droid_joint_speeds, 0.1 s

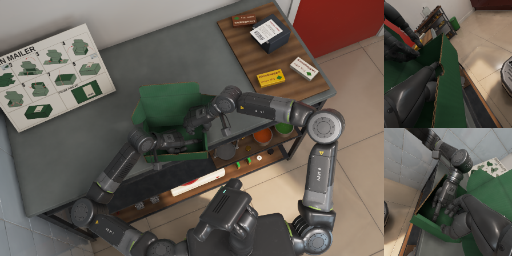R joints 138 16 -122 89 -30 43 141, 494 46 957, 1 0 -100, 10 99 0, 26, tips 15 26 124, 21 67 125, 4 67 125, -12 68 122, -27 70 110. L joints 72 49 -53 109 93 -73 -25, 474 135 842, 1 -5 -100, -23 97 -5, 0, tips 32 -77 83, 22 -143 98, 6 -41 65, -10 -37 59, -22 -37 54. Torso joints 169. Base. Camera -51 112 2191, 41 -3 -91, -17 -99 -4

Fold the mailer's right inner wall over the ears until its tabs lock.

[-0.06, -0.01, -0.03, 0.00, -0.02, -0.06, -0.02, 0.73, 0.000, 0.000, 0.000, 0.000, 0.000, 0.000, 0.000, 0.000, 0.000, 0.000, 0.000, 0.000, 0.000, 0.000, 0.000, 0.01, -0.01, 0.00, -0.02, 0.00, 0.00, -0.01, 1.00, -0.005, -0.077, -0.017, 0.049, -0.016, -0.022, 0.000, 0.000, 0.000, 0.000, 0.000, 0.000, 0.000, 0.000, 0.000, -0.001, 0.000, 0.000, 0.00]
